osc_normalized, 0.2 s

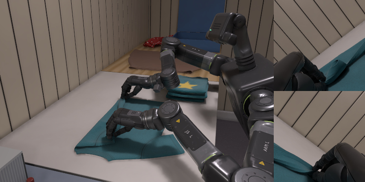R 602 -93 24, 56 -12 -82, 81 -16 57, 0, tips 16 42 125, 22 55 127, 3 49 126, -12 47 122, -28 49 110. L 597 211 24, 56 -12 -82, -80 17 -57, 0, tips 14 -38 125, 22 -51 126, 4 -48 125, -12 -47 122, -28 -49 110. Base. Camera 437 944 479, 10 -92 -38, -99 -10 -1

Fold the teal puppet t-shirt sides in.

[0.002, -0.001, 0.020, 0.000, 0.000, 0.000, 1.00, 0.000, 0.000, 0.000, 0.000, 0.000, 0.000, 0.000, 0.000, 0.000, 0.000, 0.000, 0.000, 0.000, 0.000, 0.000, 0.008, -0.001, 0.034, 0.002, 0.002, 0.001, 1.00, 0.000, 0.000, 0.000, 0.000, 0.000, 0.000, 0.000, 0.000, 0.000, 0.000, 0.000, 0.000, 0.000, 0.000, 0.000, 0.000, 0.000, 0.000]
